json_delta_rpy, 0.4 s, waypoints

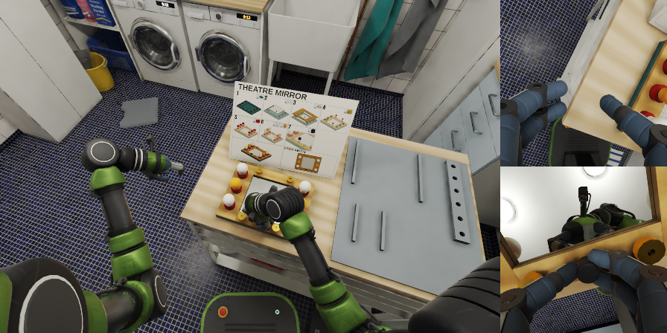R 389 -25 41, 0 0 -100, -54 -84 0, 8, tips 0 -12 143, 12 13 145, -12 14 145. L 509 250 146, 28 -19 -94, 5 -98 21, 32, tips 0 25 146, 12 -24 147, -12 -24 146. Base. Head 0 57. Camera 101 1 826, 54 0 -84, 0 -100 0

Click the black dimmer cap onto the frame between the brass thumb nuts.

{"right": {"position": {"x": 0.0, "y": 0.4, "z": 2.4}, "rotation": {"roll": 0.1, "pitch": 0.0, "yaw": 0.0}, "grip": 0.00, "thumb": {"thumb_x": 0.0, "thumb_y": 32.7, "thumb_z": -21.1}, "index": {"index_x": 0.0, "index_y": -29.1, "index_z": -14.7}, "middle": {"middle_x": 0.0, "middle_y": -28.5, "middle_z": -14.0}}, "left": {"position": {"x": 0.2, "y": -0.2, "z": 0.1}, "thumb": {"thumb_x": 0.0, "thumb_y": -0.1, "thumb_z": 0.0}, "index": {"index_x": 0.0, "index_y": -0.1, "index_z": -0.1}, "middle": {"middle_x": 0.0, "middle_y": -0.4, "middle_z": 0.1}}, "base": {"forward": -0.1, "left": -0.1, "turn_left": 0.0}}
